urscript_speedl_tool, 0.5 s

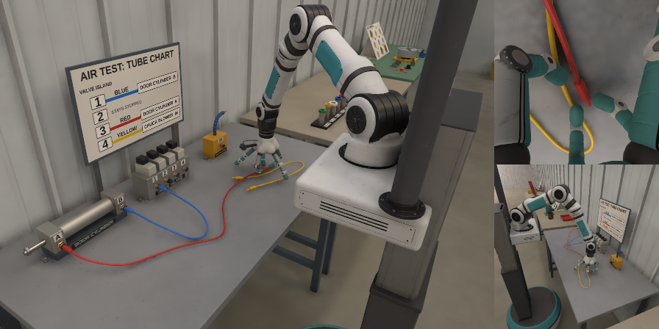R 93 756 1323, 1 100 -1, 50 0 86, 40, tips 0 -28 133, 111 -36 131, 16 23 133, -17 23 133, -113 -36 129. Base. Camera 771, 1 49 87, 100 -3 0

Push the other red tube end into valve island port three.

speedl(in_tool([-0.001, 0.000, 0.022, 0.00, 0.00, 0.01]), a=5)
rq_move(191)
set_thumb([0.000, 0.000, 0.000])
set_index([0.000, 0.000, 0.000])
set_middle([0.000, 0.000, 0.000])
set_ring([0.000, 0.000, 0.000])
set_little([0.000, 0.000, 0.000])
set_base([0.000, 0.000, 0.000])
